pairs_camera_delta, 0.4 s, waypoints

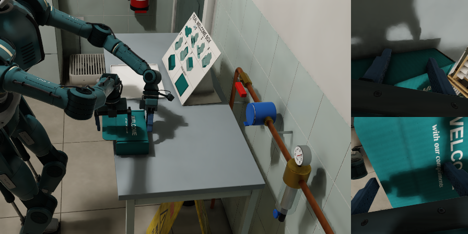R -242 37 1733, -1 79 61, 99 -6 10, 109. L -108 46 1788, -7 100 4, 14 5 -99, 60. Base. Camera 1948, 7 -79 -60

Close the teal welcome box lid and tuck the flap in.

R: position x=+8 y=+4 z=-2 rotation rx=+0.0 ry=-0.1 rz=+0.1 grip=+1 | L: position x=-1 y=-1 z=-1 rotation rx=+0.0 ry=+0.0 rz=+0.2 | base forward=+0 left=+0 turn_left=+0.0
